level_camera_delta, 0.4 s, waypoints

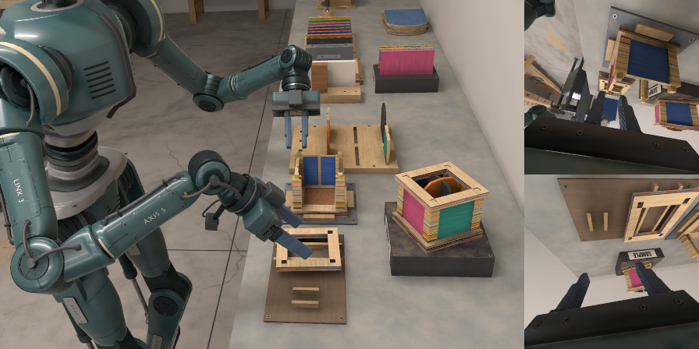R 26 628 838, 68 73 9, -13 0 99, 82. L 40 631 1196, -5 69 -72, 100 -1 -8, 24. Base. Camera 758, -3 51 86, 100 6 0

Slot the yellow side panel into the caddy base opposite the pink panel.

R500500500 L505489599501492500500
